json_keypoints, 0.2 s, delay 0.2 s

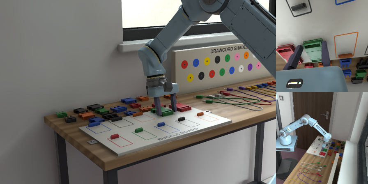R 589 -166 825, -20 7 -98, 34 94 0, 55. Base. Camera 0 738 1160, 58 -78 -24, -80 -60 -3
{"arm": {"points": [612.9, -174.0, 942.1, 576.3, -200.9, 824.9, 601.9, -130.8, 824.6]}, "base": [0.0, 0.0, 0.000]}

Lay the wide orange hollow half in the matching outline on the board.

{"arm": {"points": [615.7, -170.2, 956.2, 581.9, -197.6, 838.3, 604.8, -126.6, 838.8]}, "base": [0.2, -0.1, 0.000]}
